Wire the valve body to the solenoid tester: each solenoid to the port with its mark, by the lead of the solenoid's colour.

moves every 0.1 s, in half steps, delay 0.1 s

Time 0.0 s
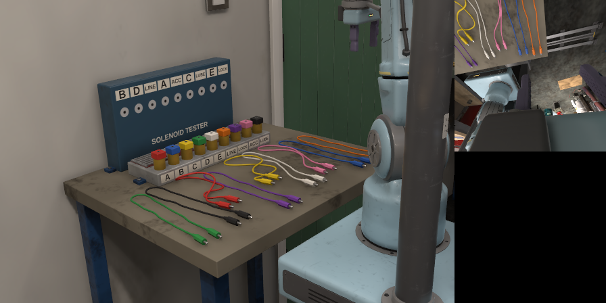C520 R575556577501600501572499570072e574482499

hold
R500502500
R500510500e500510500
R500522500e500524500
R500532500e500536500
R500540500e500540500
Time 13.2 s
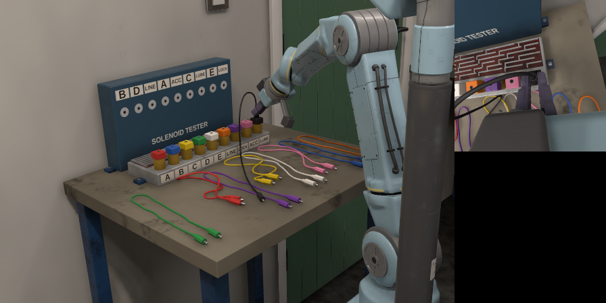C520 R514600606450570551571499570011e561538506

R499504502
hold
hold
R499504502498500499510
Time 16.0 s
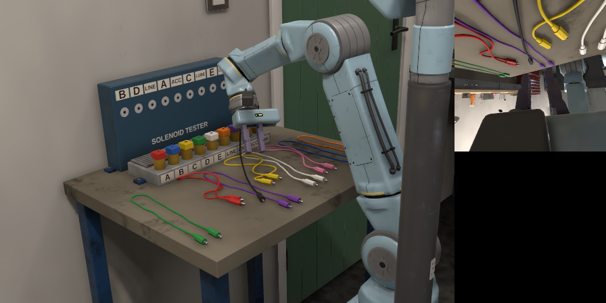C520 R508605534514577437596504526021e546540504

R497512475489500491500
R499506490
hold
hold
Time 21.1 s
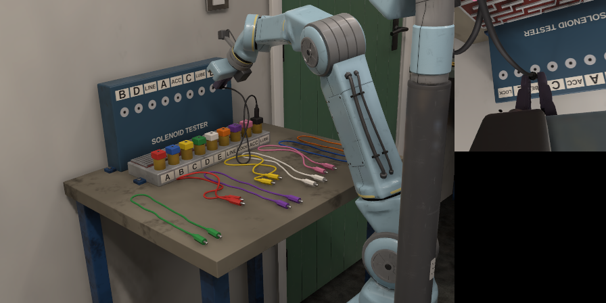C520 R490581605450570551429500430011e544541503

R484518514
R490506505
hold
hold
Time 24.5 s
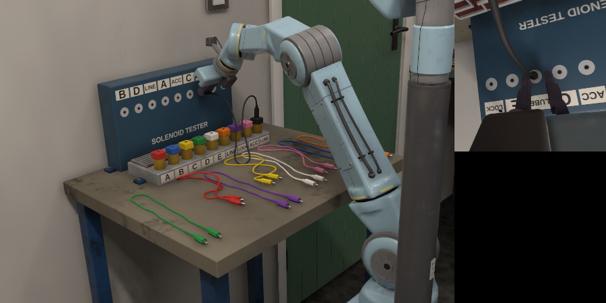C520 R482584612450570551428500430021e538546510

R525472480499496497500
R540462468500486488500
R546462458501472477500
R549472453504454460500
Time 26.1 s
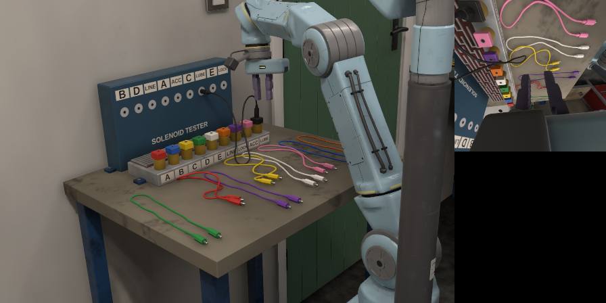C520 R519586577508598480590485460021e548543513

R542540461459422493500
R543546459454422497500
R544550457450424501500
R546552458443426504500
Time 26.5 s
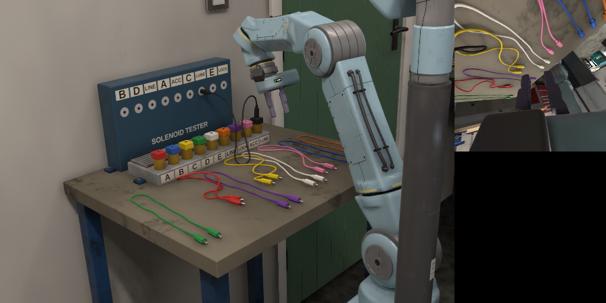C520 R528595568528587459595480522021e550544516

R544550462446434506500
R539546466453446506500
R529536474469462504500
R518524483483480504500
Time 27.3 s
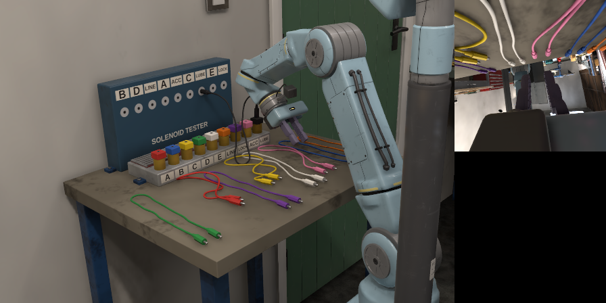C520 R538607559546571446576500565021e550545518

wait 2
R504504498500500500497
R508510491
R522524474
R535538461
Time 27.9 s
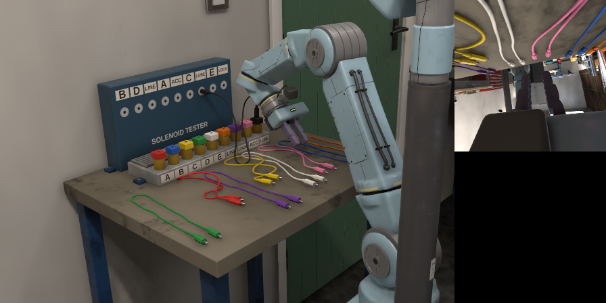C520 R539609558546571446576500565018e551544517

R540544457
R535546461
R525540473
R513530487
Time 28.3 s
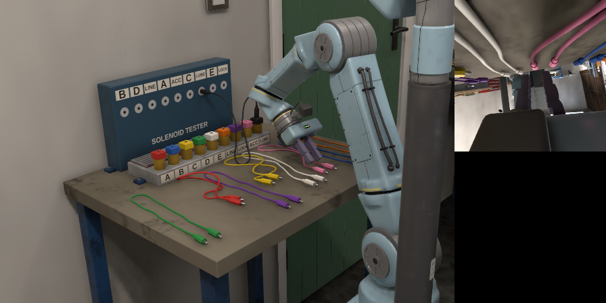C520 R547618549546571446576500565018e554542513

R508518495
R503508499
hold
hold
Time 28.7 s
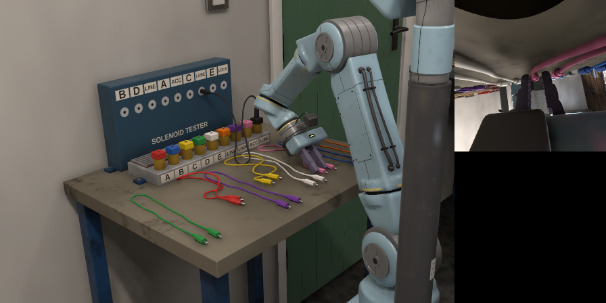C520 R548621548546571447576500565018e554542513

R501504498500498500491
R501504498500498500491
R500504500499500502491
R500504500499500502488
hold
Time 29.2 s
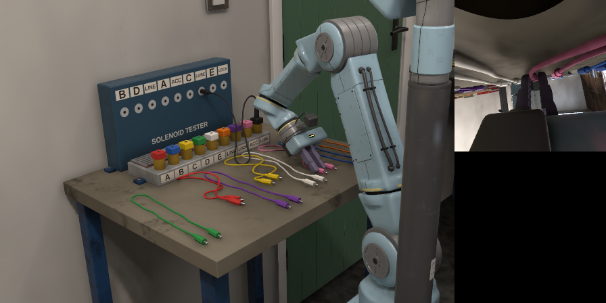C520 R548621548546571447576500565012e554542513

hold
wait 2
R499502497
R499498497
R498484499500502500500
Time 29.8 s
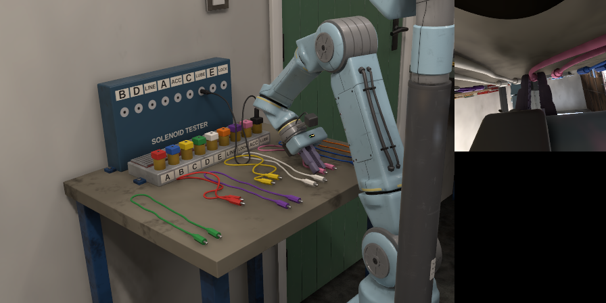C520 R548621548546571447575500566011e554542513

R497468501504504500500
R492452502517514504500
R485442505529526507500
R475442510546542510500
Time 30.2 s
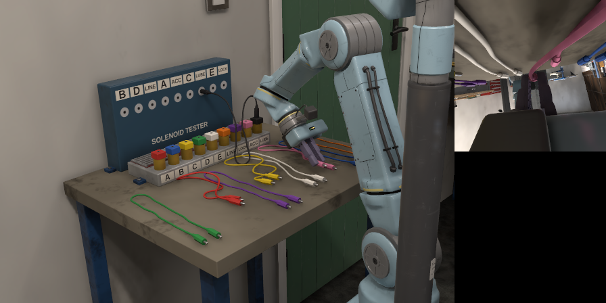C520 R547613548541576450580496560011e558538506

R465444510560556515500
R455444514562566519500
R449444520556572524500
R442444527551574528500
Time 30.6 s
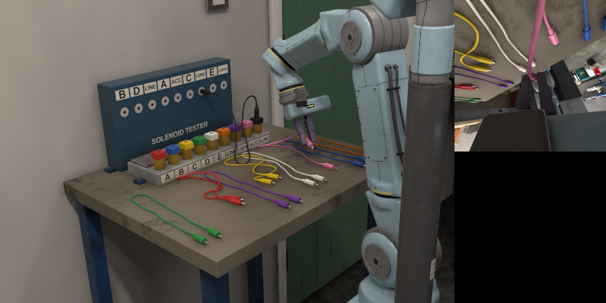C520 R538601551514596475598490517011e566533491

R439442532546574532500
R434444548542568539500
R432442565538560544500
R434446584538542544500
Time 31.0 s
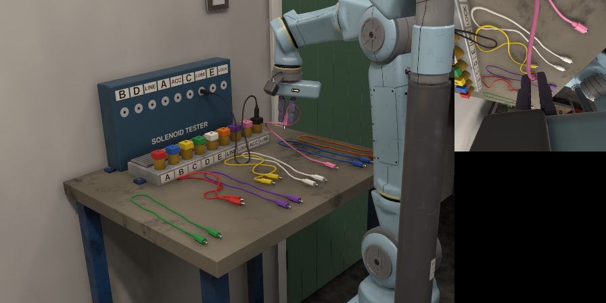C520 R525588560484598509592518466011e570532483

R438452596541522540500
R447466597546492528500
R455480592552466512500
R465494580553448496500
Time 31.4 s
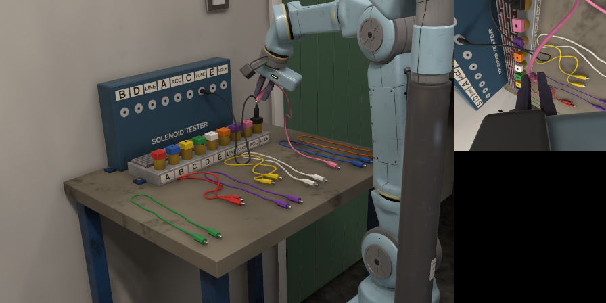C520 R513579580462584539581551471011e568533487

R475502565553442484500
R480510554551438476500
R484520542549436468500
R490530534546436463500
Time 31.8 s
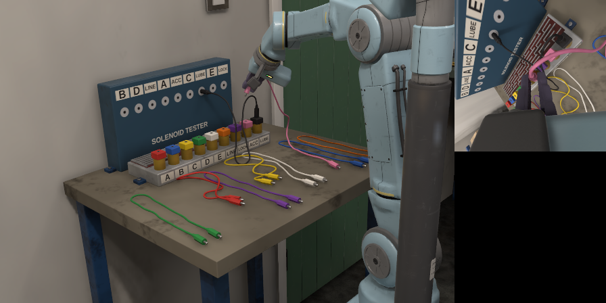C520 R508579593452572550588540526011e565534494

R495534526541440462500
R497536519535450468500
R498532511523468479500
R500526504512484489500
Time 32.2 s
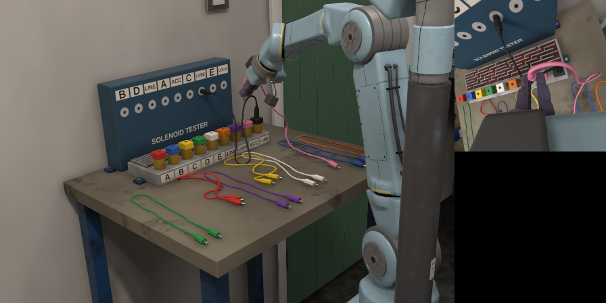C520 R506586598451571550575505566011e564535499

R501516503
R502506501501498498500
R500500500
hold
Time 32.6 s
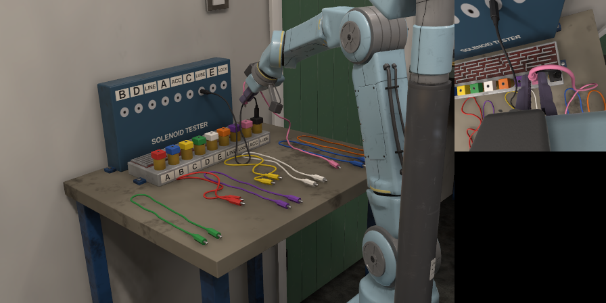C520 R506589598451571550571500570011e564536500

hold
R509500497
R522500495
R541506491
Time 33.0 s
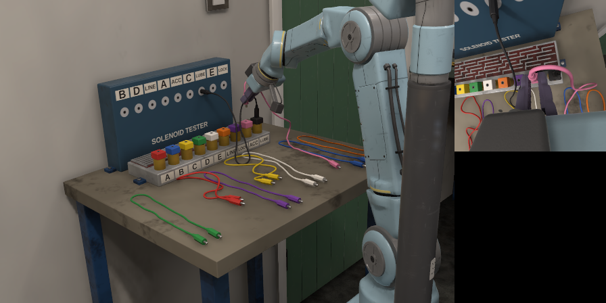C520 R509589598451571550571500570011e565535499

R550518489
R537532491
R511542498
R485534505
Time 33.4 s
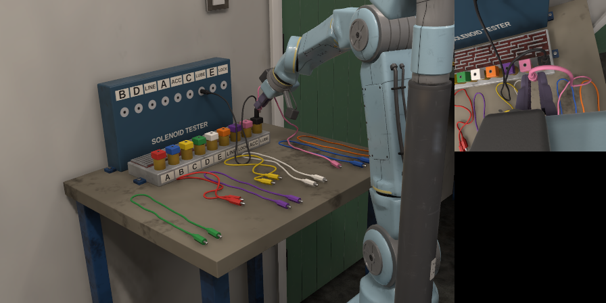C520 R516595596451571550571500570011e567535497

R468518508
R460506510
R463502509
R472500506
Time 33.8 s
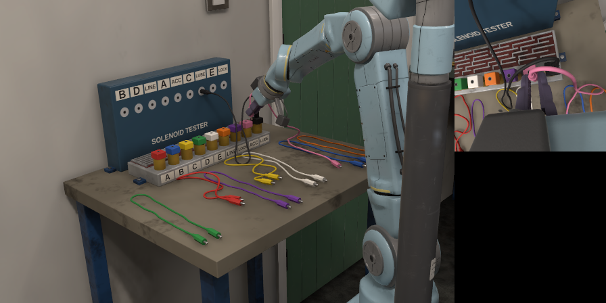C520 R508598598451571550571500570011e564536502

R483498504
R493500503
hold
hold
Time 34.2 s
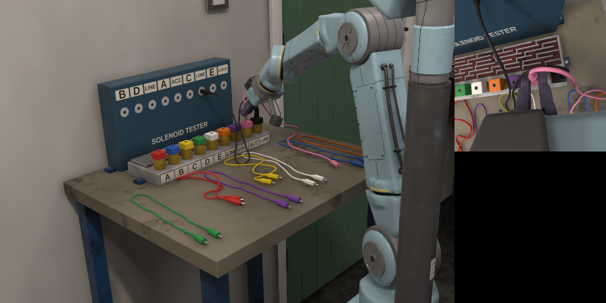C520 R506598599451571550571500570011e563536503

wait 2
R498506499504500505500
R500512500507500507500
R503516499506500506500
R502518501
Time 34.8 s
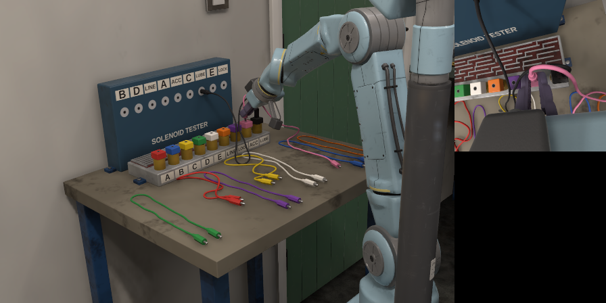C520 R506599599448568552571500570012e565536503

R502520501
R500522500
R500522500
R499520502
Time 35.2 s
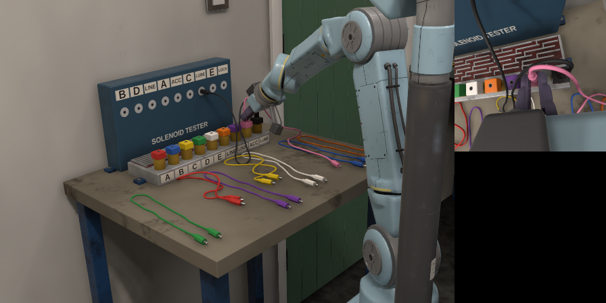C520 R506601598447566554571500570011e565536503

R499516502
R499510502
R499506502
R499502502
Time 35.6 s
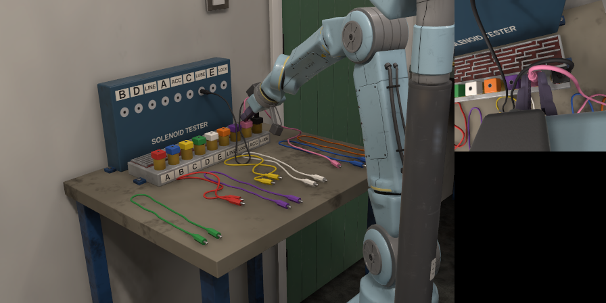C520 R506601598448566553571500570011e565536503

hold
hold
R500502500500500500510
hold
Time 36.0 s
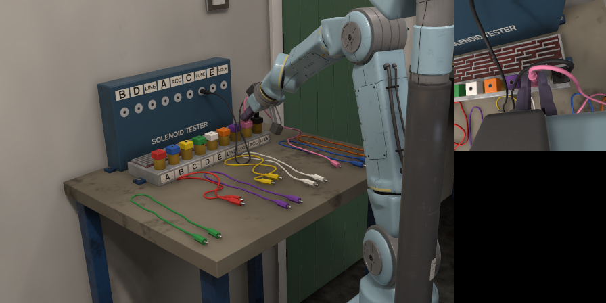C520 R506601598448567553571500570011e565536503

hold
hold
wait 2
R500498500
R504496498
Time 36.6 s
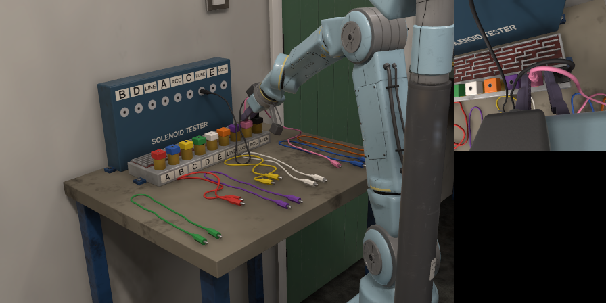C520 R506601598448567553571500570022e565536503

R511484486498500499500
R521474475496500495500
R533472464487500487500
R543478459474500478500
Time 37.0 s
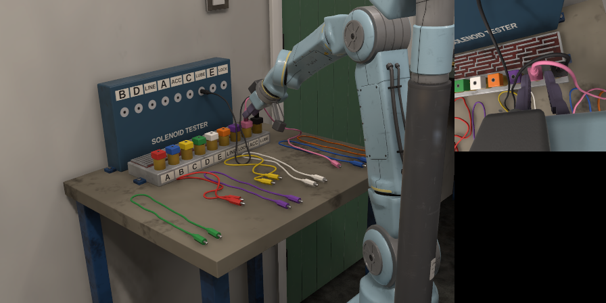C520 R509597595449570551571500570022e566535497

R546490458463500469500
R541506467458502461500
R538516470453502458500
R538518470452502457500
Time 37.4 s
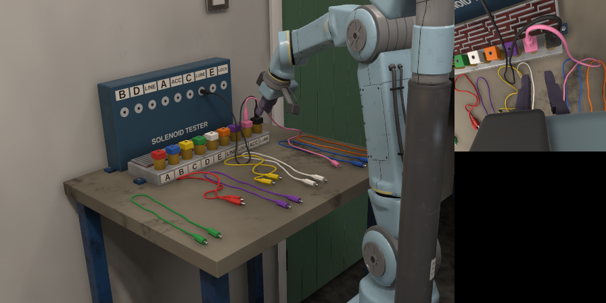C520 R520597585473593525573503569022e564535499

R537520472451500454500
R537520472449500453500
R537520472449502453500e455530559
R537518469449502453500
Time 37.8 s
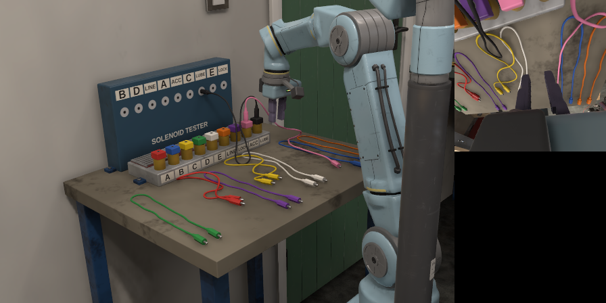C520 R527600580501600493574504567022e557540510

R537520469449500450500
R540520468449500450500
R540522468451500451500
R532520473460500462500
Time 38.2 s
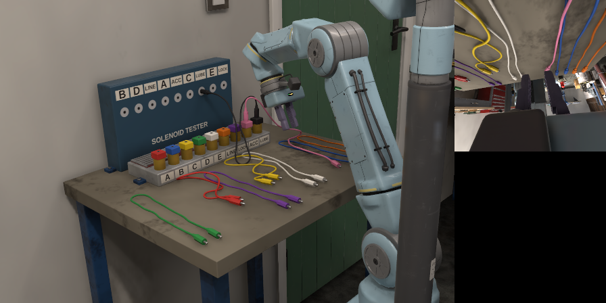C520 R535604573534584458576501565022e549547522

R522518481476500478500
R513512487489500491500
hold
R501504498498500499500
